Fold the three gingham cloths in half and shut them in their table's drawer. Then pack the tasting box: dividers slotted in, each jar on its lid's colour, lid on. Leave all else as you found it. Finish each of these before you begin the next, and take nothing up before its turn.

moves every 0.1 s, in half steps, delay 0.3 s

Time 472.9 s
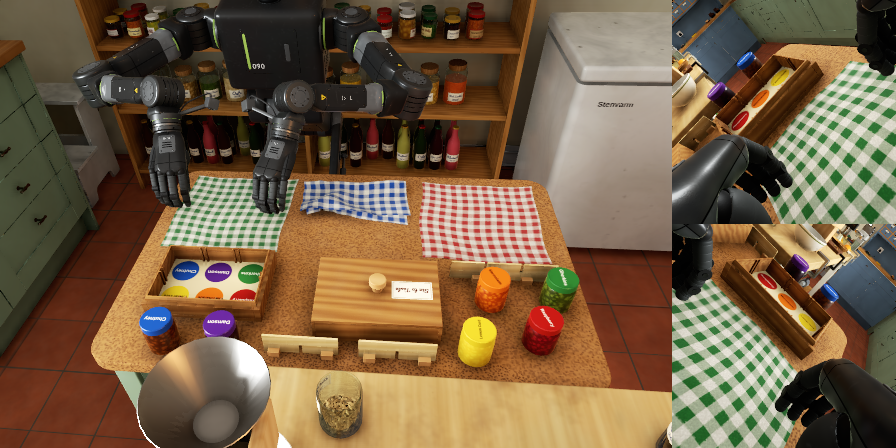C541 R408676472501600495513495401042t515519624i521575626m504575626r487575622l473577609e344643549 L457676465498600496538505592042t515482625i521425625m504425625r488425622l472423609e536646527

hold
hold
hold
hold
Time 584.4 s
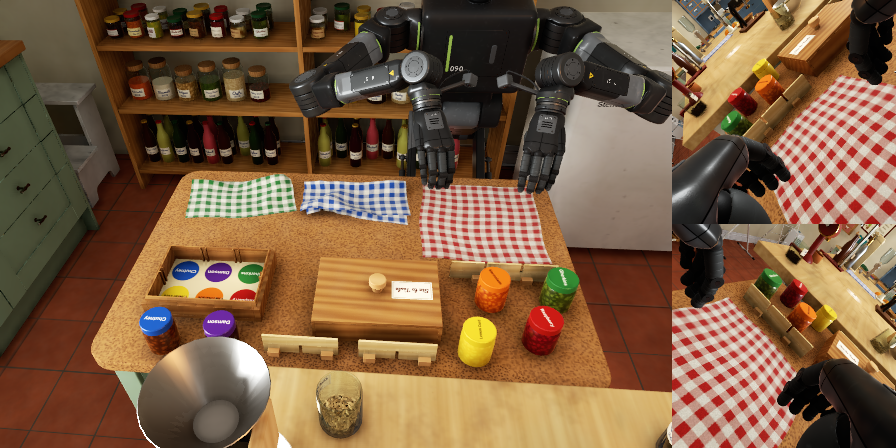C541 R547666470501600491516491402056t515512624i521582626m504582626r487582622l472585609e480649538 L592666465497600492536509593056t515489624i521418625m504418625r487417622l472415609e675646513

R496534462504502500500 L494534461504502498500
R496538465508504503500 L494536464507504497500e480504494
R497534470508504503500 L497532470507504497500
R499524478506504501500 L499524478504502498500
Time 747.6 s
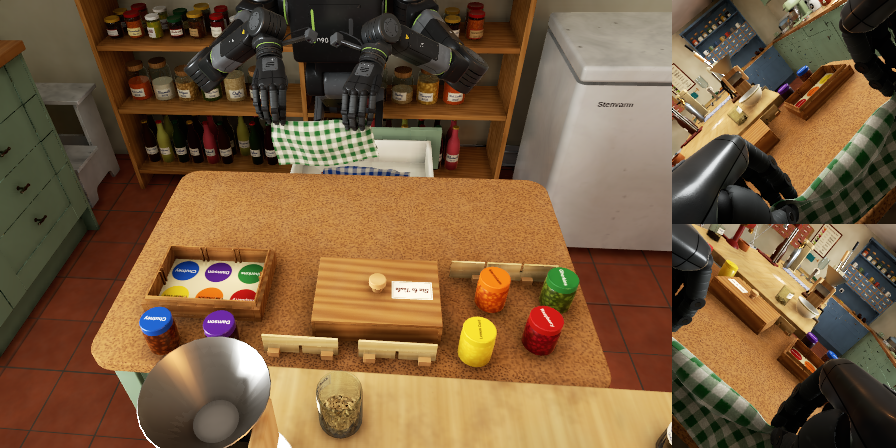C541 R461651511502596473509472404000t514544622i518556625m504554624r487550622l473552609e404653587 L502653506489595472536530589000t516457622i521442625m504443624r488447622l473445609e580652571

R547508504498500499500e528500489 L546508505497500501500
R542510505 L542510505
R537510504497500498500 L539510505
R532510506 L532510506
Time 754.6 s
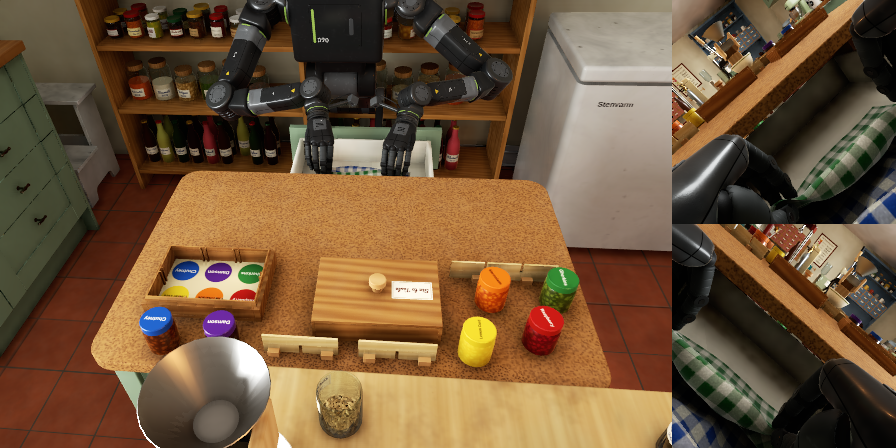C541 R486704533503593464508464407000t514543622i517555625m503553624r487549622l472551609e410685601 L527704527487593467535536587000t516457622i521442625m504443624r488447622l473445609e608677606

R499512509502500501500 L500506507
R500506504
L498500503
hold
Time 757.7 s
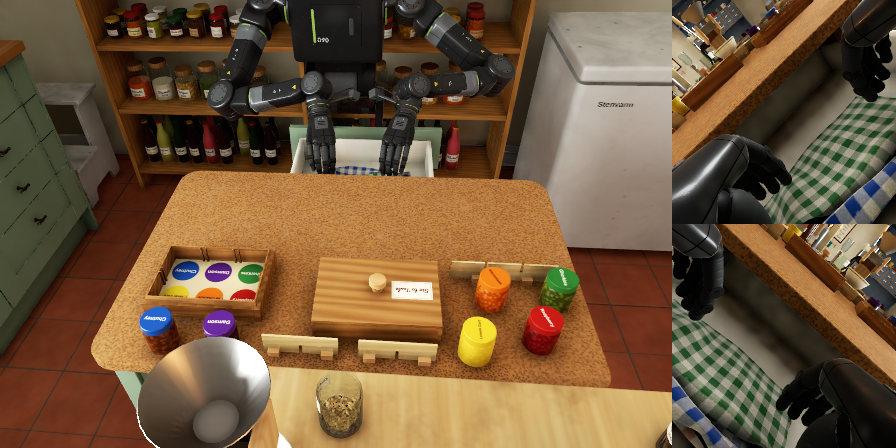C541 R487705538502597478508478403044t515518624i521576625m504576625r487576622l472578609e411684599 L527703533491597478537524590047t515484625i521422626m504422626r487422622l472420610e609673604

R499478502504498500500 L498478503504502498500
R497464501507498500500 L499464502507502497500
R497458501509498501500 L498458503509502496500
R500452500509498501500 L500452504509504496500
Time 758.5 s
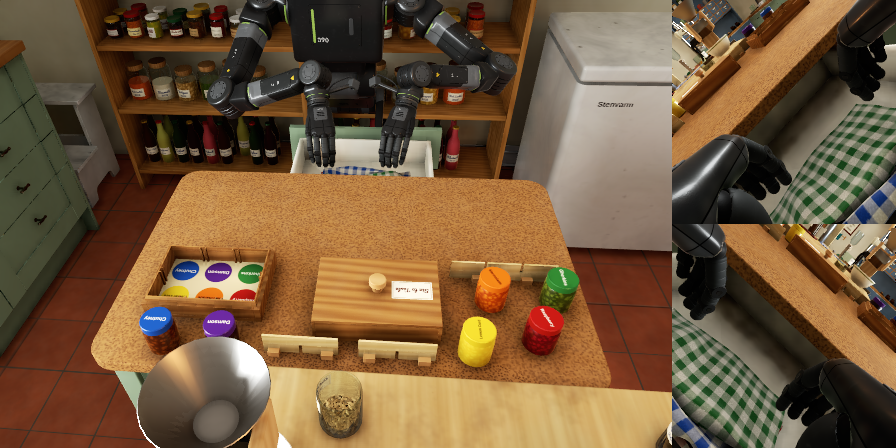C541 R487696538502599484510484402044t515518624i521576625m504576625r487576622l472578609e412680595 L527695533493599484540517590047t515485625i521422626m504422626r487421622l472420610e608670600

R493452503506498501500i500499500 L507456507504506498500t500498500i500503500m500502500r500502500l500500499
R491452504504498500500t500505500i500497500 L509456508504506498500t500496500i500503500m500501500r500503500l500504500
R488454504506498501500t500501500i500499500m500499500r500499500 L511458509504506498500t501491498i500506499m500503499r500503500l500504500
R488462504504500500500e496474488 L508466510t500500499i500501500m500501500
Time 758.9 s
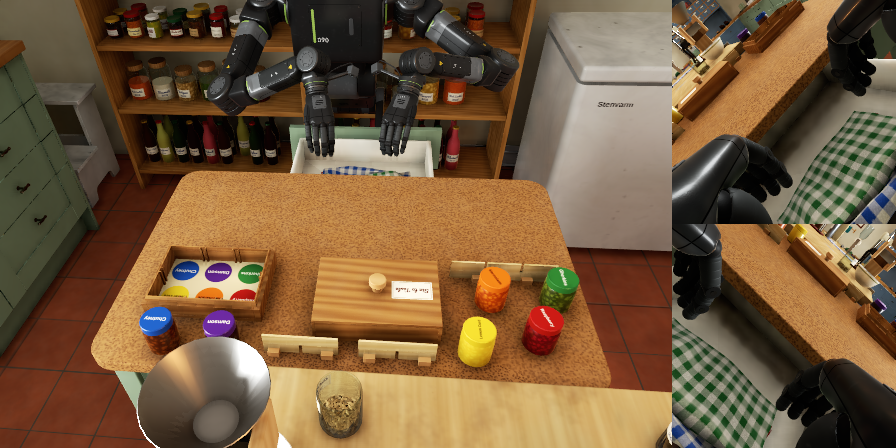C541 R486688538501599489511489401043t515518624i521576625m504576625r487576622l472578609e414675592 L528686535494599488543513589040t515480624i521426625m504425625r487424622l472422610e608665597

R491470504 L505476508501504498500t500494499i500504499m500502500
R493482503 L501484506t499504501i500498500
L501492503500502500500
Lt500504501
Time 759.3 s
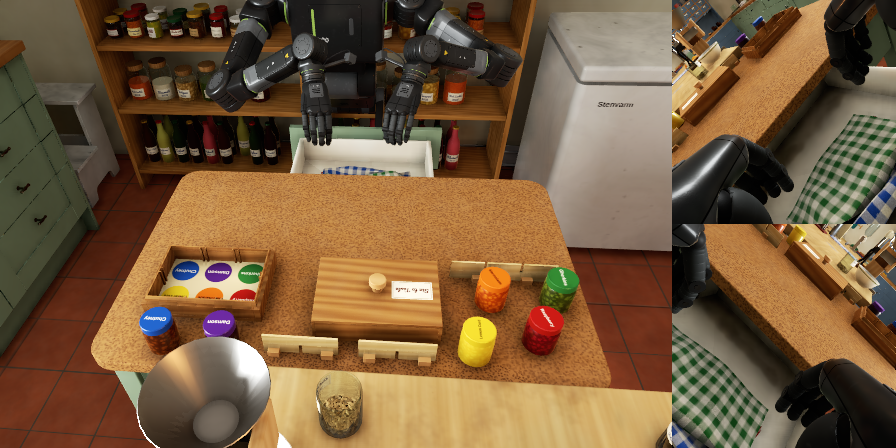C541 R484680539501600493512493401040t515520624i521574625m504575625r487575622l472577609e414671589 L530680536495599491546511588032t515476623i521429625m504426625r488427622l472426609e610662596

hold
hold
hold
B498500500
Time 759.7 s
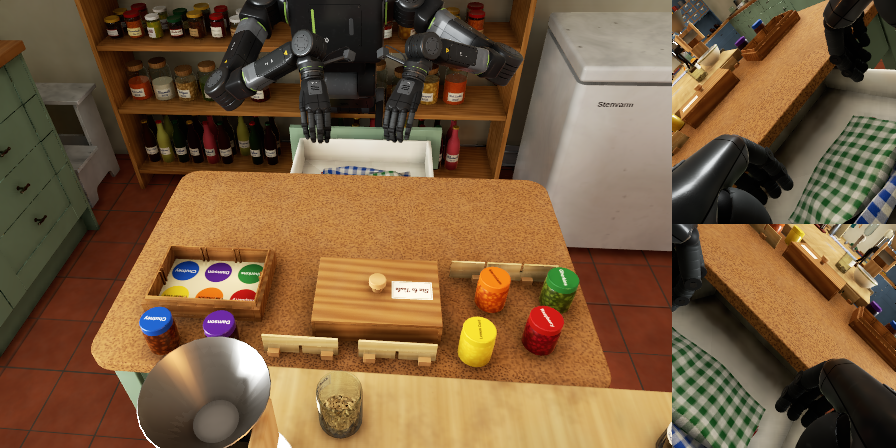C541 R484678539501600493512493401040t515519624i521574625m504575625r487575622l472577609e414669588 L530678536495599491547511587035t515478624i521428625m504428625r488427622l472426609e610661596

B496500500
B494500500
B493500500
B491500500
B490500500
B490500500
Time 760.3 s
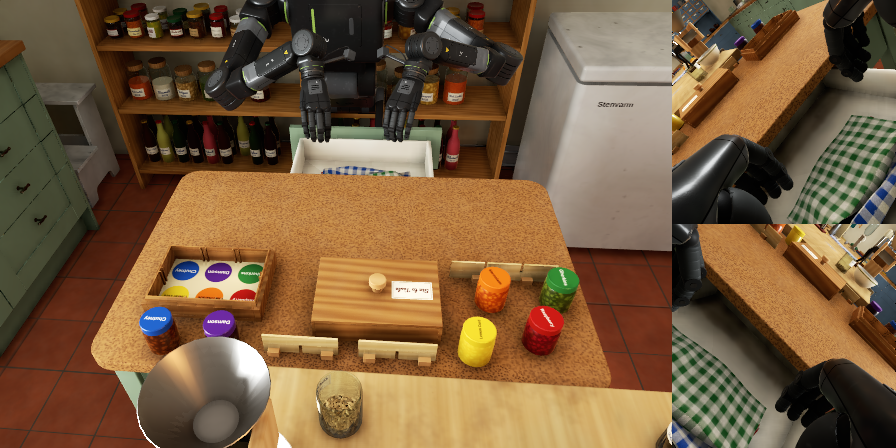C541 R484679540501600493512493401040t515519624i521574625m504575625r487575622l472577609e414669590 L531678538495599491547511588035t515478624i521428625m504428625r488427622l472426609e610661598

B490501500
B490501500
B490500500
B491500500
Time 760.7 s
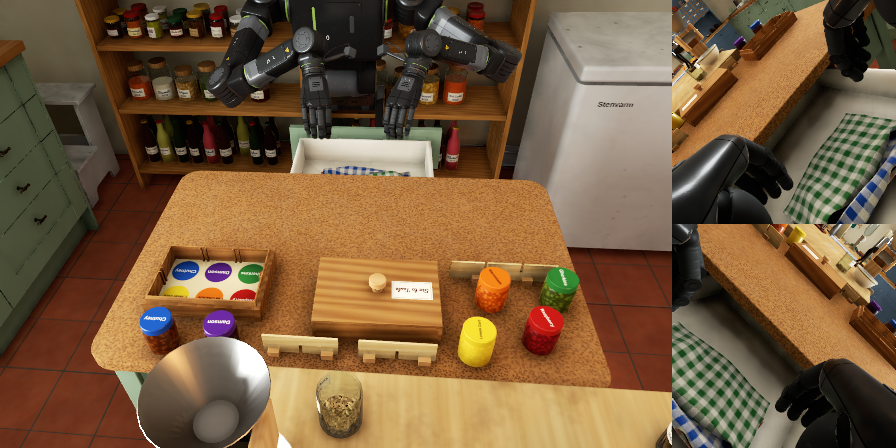C541 R485678544501600493512493401040t515519624i521574625m504575625r487575622l472577609e415669593 L531678542495599491547511588035t515478624i521428625m504428625r488427622l472426609e611661601

B493500500
B495500500
B496500501
hold
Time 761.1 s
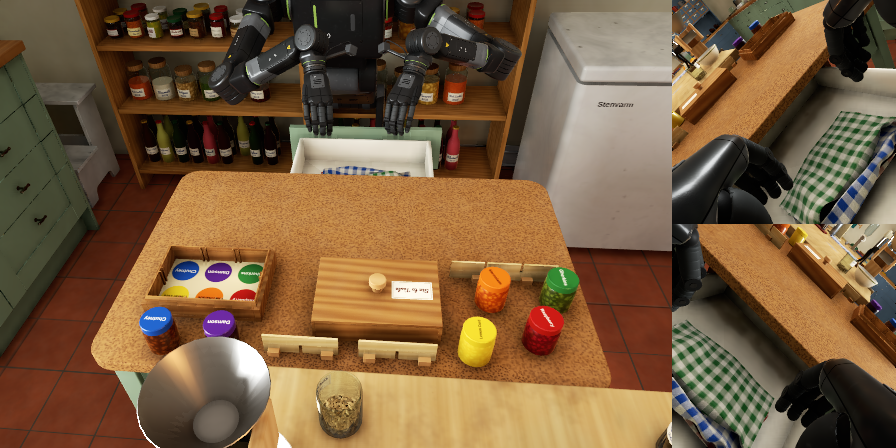C541 R485678548501600493512493401040t515519624i521574625m504575625r487575622l472577609e415669597 L532678546495599491547511588035t515478624i521428625m504428625r488427622l472426609e611661605

hold
hold
hold
hold
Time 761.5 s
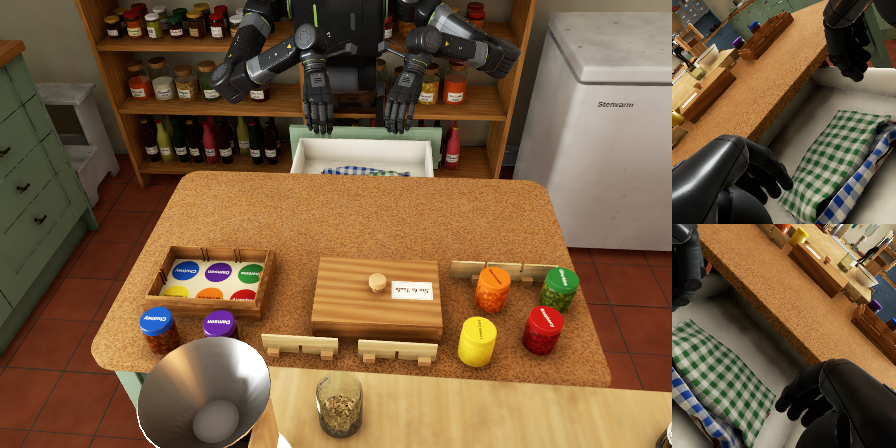C541 R486679550501600493512493401040t515519624i521574625m504575625r487575622l472577609e416669599 L532678547495599491547511588035t515478624i521428625m504428625r488427622l472426609e612661607

hold
hold
hold
hold
hold
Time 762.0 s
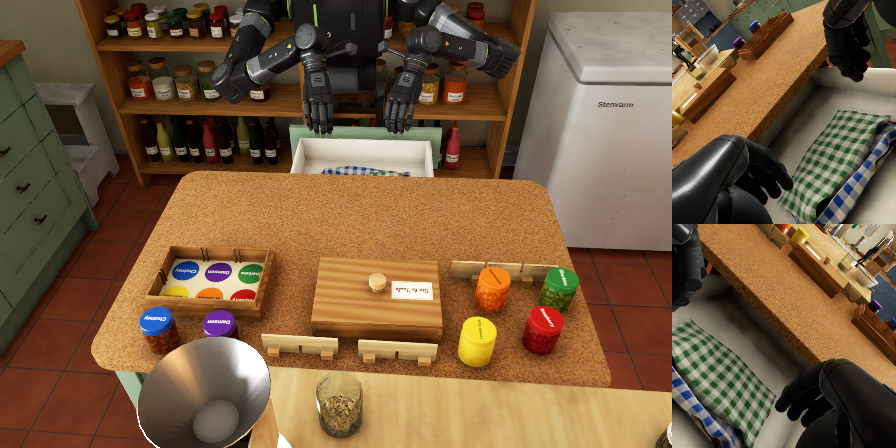C541 R486678550501600493512493401040t515519624i521574625m504575625r487575622l472577609e415669599 L532678547495599491547511588035t515478624i521428625m504428625r488427622l472426609e612661607

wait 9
L507496511496504502500t500498499i500499500r500501500
L514496523492508505500t500493499i500501500m500501500r500502500l500502500
L526496538485514509500t500498500m500502500r500502500
L530496547481518512500t500499500i500501500m500501500r500503500l500503500
L534496552477518514500t501490498i500505499m500503499
L531496552479518515500t500498500i500503500m500504500r500503500l500503500
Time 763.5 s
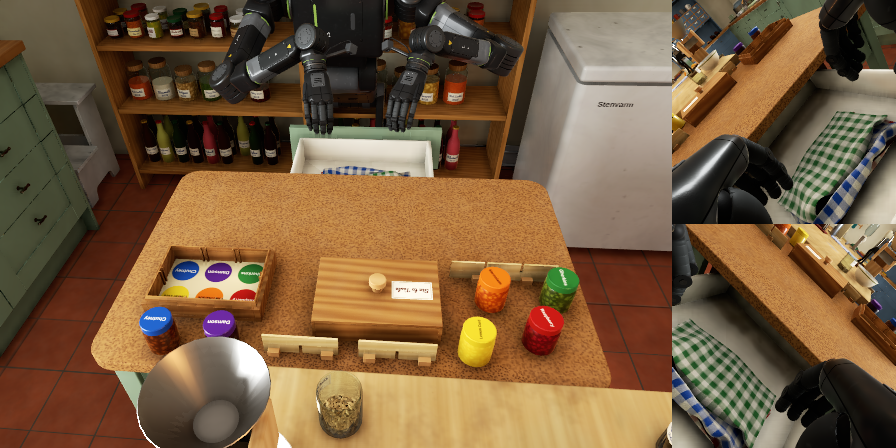C541 R486679549501600493512493401040t515519624i521574625m504575625r487575622l472577609e415669599 L534678549493599488550514586031t515474624i521428625m504428625r488429622l472427609e614660610

L529498549478516517500t500500501i500503501
L525498546478514517500t499502501i500502501m500503501r500503500l500503500
L524502545477512518500i500503501m500503501
L522502544479512518500t500494499i500503499m500502500r500503500l500503500
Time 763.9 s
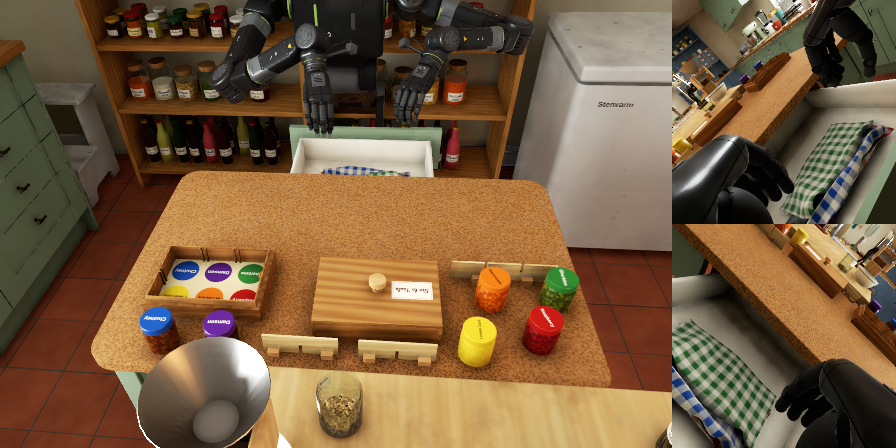C541 R486678550501600493512493401040t515519624i521574625m504575625r487575622l472577609e415669599 L540678558482595476557531576023t516470623i521432625m504432625r488432622l472430609e626653628

L516506538483512515500t500499500i500502500m500502500
L510506530488508511500t501496499i500504499m500502499r500502500
L507508523489506510500t501488496i500508498m500504498
L508506521492504509500t500500501i500501500m500501500
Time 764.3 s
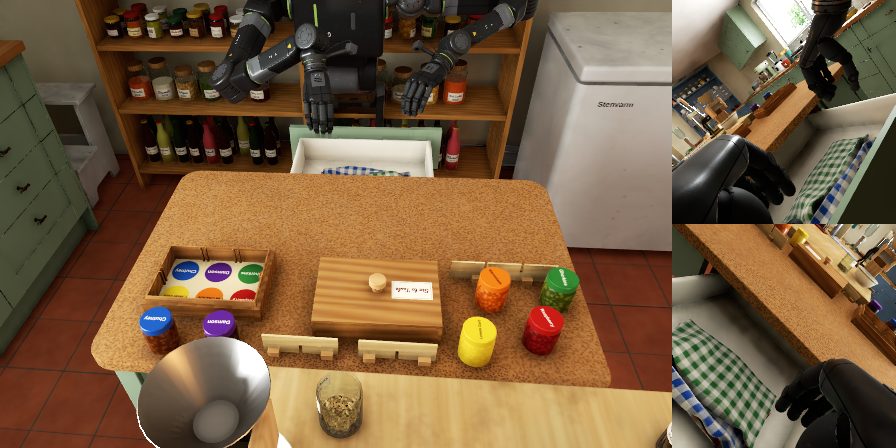C541 R486678550501600493512493401040t515519624i521574625m504575625r487575622l472577609e415669599 L544678566469588464558547566019t515469624i521435625m504435625r488435622l472433609e633632645

L506508520492506509500t500495499i500502500m500502500r500502500l501502500
L506508520493504507500t499506502i500498501m500501501
L508510517492502505500t500497500i500502500m500501500l500502500
L505510515494502506500t500505502i500498501
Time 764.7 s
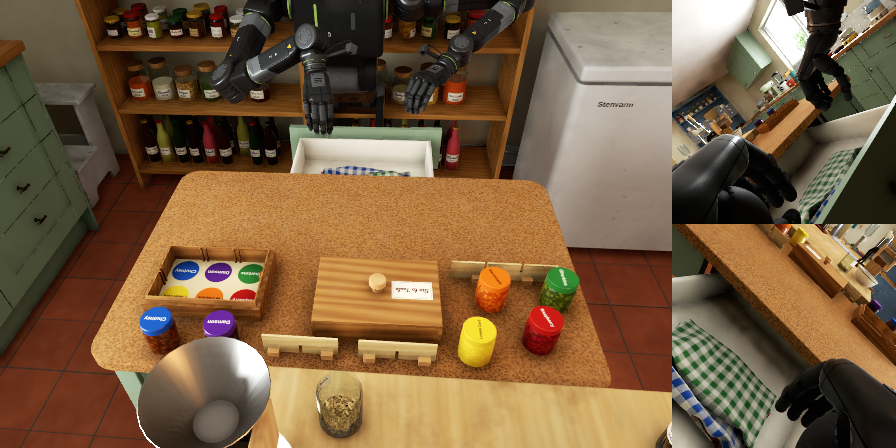C541 R486679550501600493512493401040t515519624i521574625m504575625r487575622l472577609e415669599 L546679570462583460557556560010t515464623i521440624m504437625r488437622l472434609e633629652

L503510514494504506500t500503501
L504510512494502506500i500499501
L504510512494502506500t500501500
L500508512494502506500i500501500
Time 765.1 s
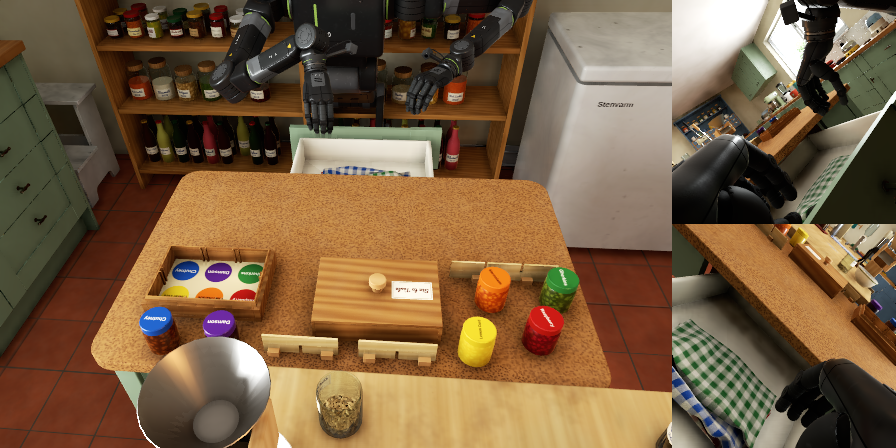C541 R486678550501600493512493401040t515519624i521574625m504575625r487575622l472577609e415669599 L547681572458580457556561556012t515466624i521439625m504439625r488438622l472436609e634635658

L497504508497502505500
hold
hold
hold
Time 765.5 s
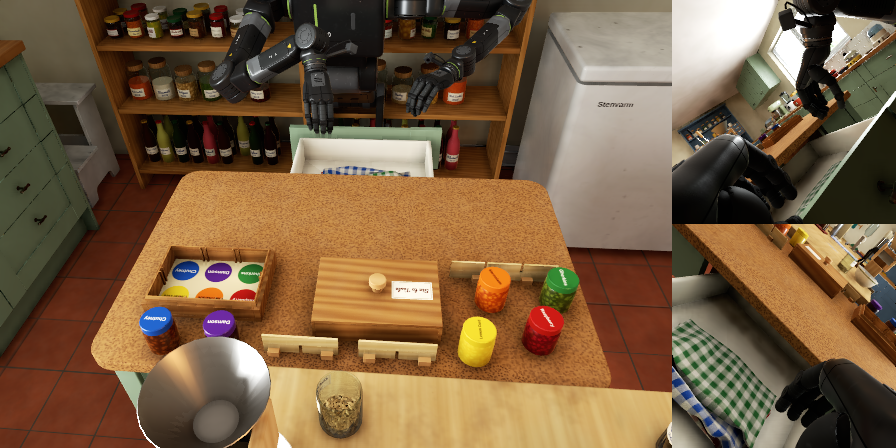C541 R486678550501600493512493401040t515519624i521574625m504575625r487575622l472577609e415669599 L547683574454576454555565553014t515468624i521439626m504439625r488438622l472436609e633644664

Le500494496
hold
hold
Le501496498
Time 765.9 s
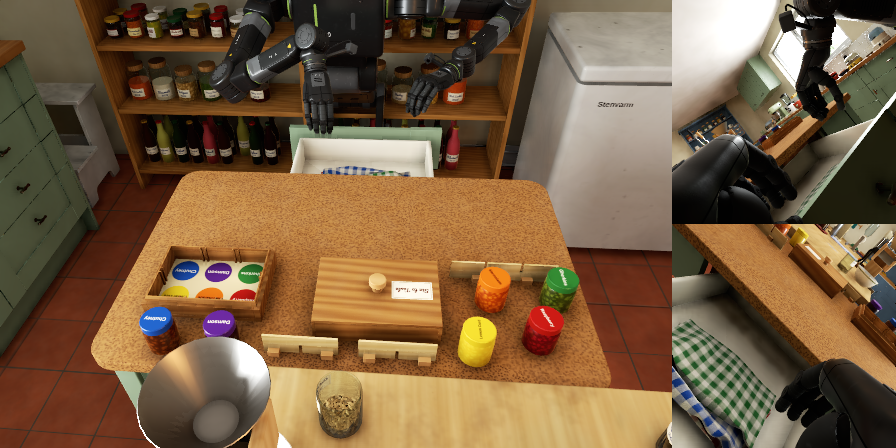C541 R486678550501600493512493401040t515519624i521574625m504575625r487575622l472577609e415669599 L547684574453576455554565553014t515468624i521439626m504439625r488438622l472436609e633645665

hold
L497498501e501494494
Le503492495
hold
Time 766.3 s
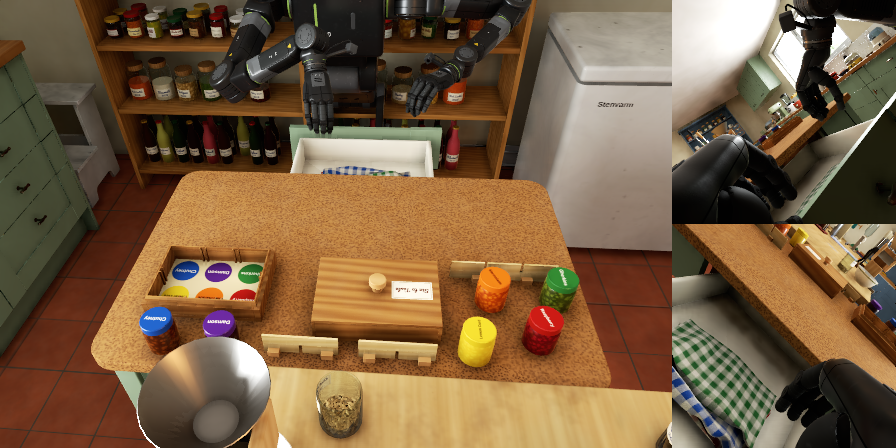C541 R486678550501600493512493401040t515519624i521574625m504575625r487575622l472577609e415669599 L547683574453576455554565553014t515468624i521439626m504439625r488438622l472436609e633644665

hold
hold
Le502494497
hold
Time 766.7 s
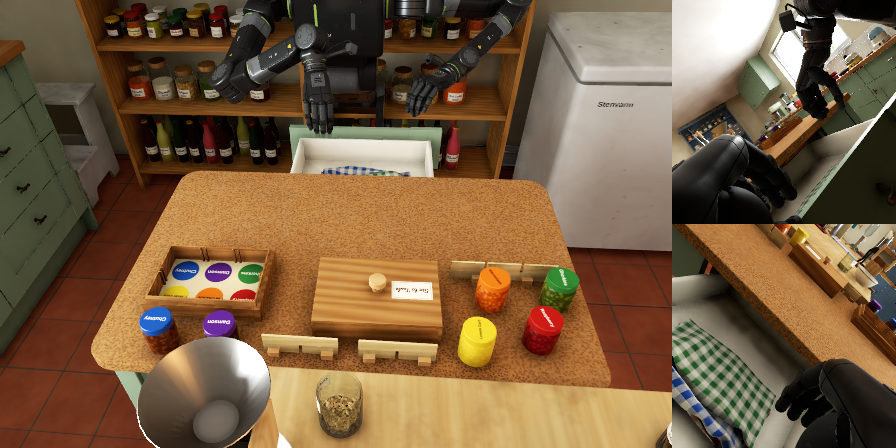C541 R486679550501600493512493401040t515519624i521574625m504575625r487575622l472577609e415669599 L547684574453576455554565553014t515468624i521439626m504439625r488438622l472436609e633643664

Re503498499 Le501486494
hold
hold
Re501500498 Le501486494
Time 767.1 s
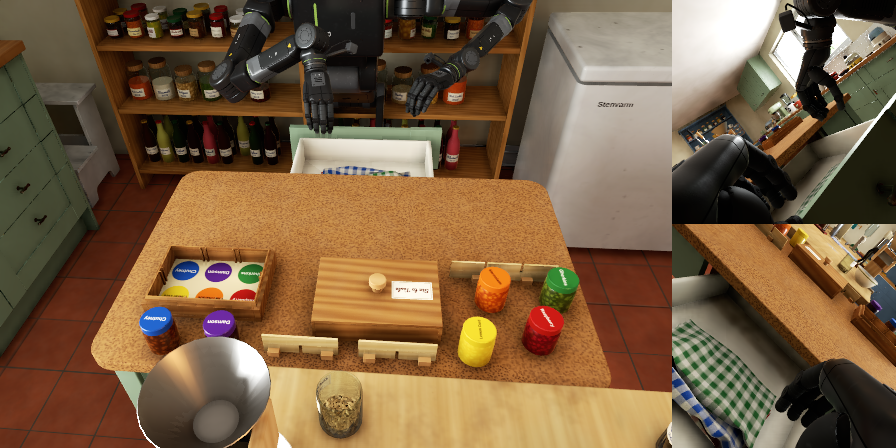C541 R486678550501600493512493401040t515519624i521574625m504575625r487575622l472577609e415669599 L547683574453576455554565553014t515468624i521439626m504439625r488438622l472436609e633642663

hold
Re501498498 Le502480489
hold
Le500478488
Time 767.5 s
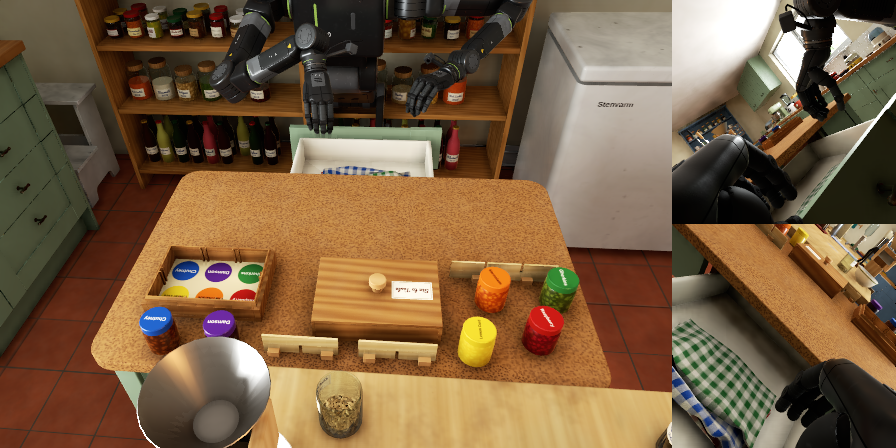C541 R486678550501600493512493401040t515519624i521574625m504575625r487575622l472577609e415669599 L547683574453576455554565553014t515468624i521439626m504439625r488438622l472436609e633640663

Re502502501
Le499474487
hold
Li500501499l500501500e500474486
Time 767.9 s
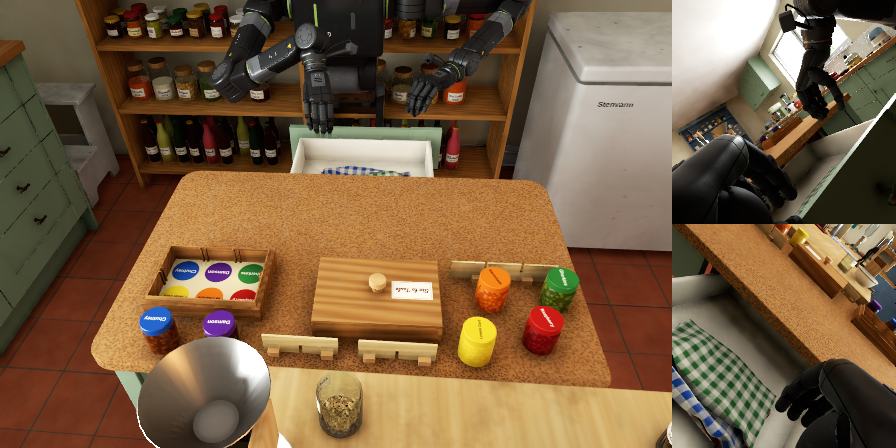C541 R486678550501600493512493401040t515519624i521574625m504575625r487575622l472577609e415669599 L547683574453576455554565553014t515468624i521439626m504439625r488438622l472436609e634637661

L499504502494500506500t500498499i500502499r500501500
L502522508488502511500t500493498i500504499m500501500r500502500l500502500
L503538511482502517500t500499500i500499500m500499500r500502500
L503552511481502519500t501493498i500503499m500502499r500503500l500503500
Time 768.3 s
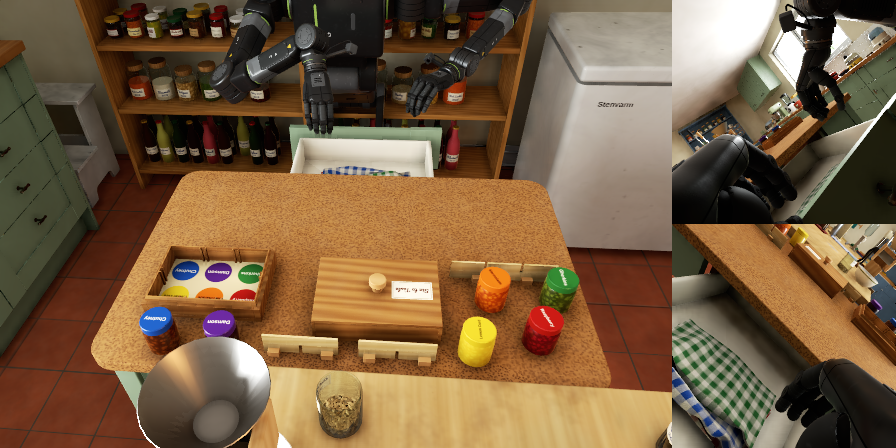C541 R486678550501600493512493401040t515519624i521574625m504575625r487575622l472577609e415669599 L547683574453576454554565553013t515468624i521440625m504439625r488438622l472437609e634634659

L500562507481500519500t500502501i500501500m500502500
L500570504482500517500t500498500i500501500m500501500r500502500
L500566504486500515500t501492498i500504499m500502500
L500556504488500511500t500500501i500500501m500503501
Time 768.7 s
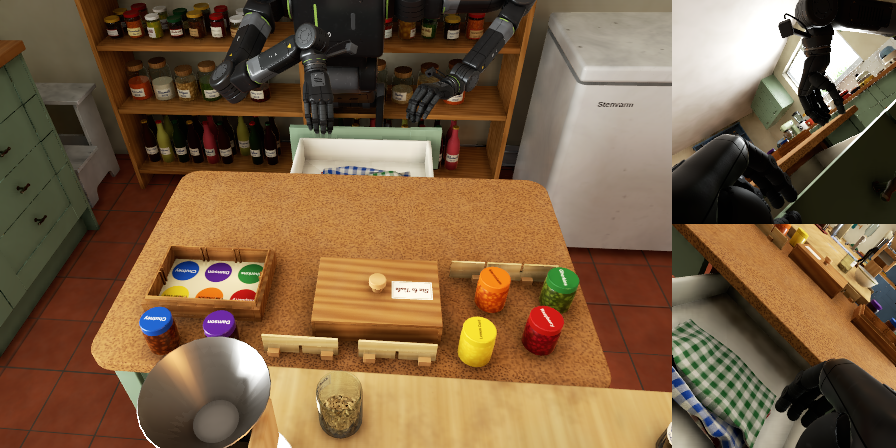C541 R486678550501600493512493401040t515519624i521574625m504575625r487575622l472577609e415669599 L548691576445565447547576545006t516462623i521442624m504439624r488441622l472439609e634634654

L498534503493500507500t500494498i500503499m500502499
L498516503t499505502i500499501m500501500
Lt500496499i500502499m500501499
Lt501489496i500506498m500503499
